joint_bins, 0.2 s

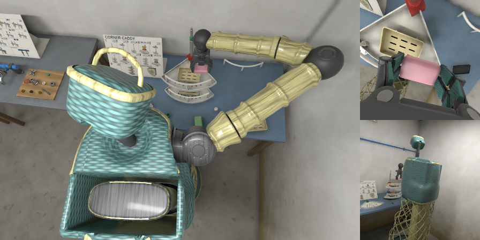R joints 122 58 55 130 96 75 -111, 569 -245 350, 3 -1 -100, -5 -100 1, 82. Torso joints 736. Base. Camera -101 -204 1297, 35 7 -94, 3 -100 -6

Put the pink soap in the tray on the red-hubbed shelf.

116 109 133 122 125 118 151 160 128 128 128 128
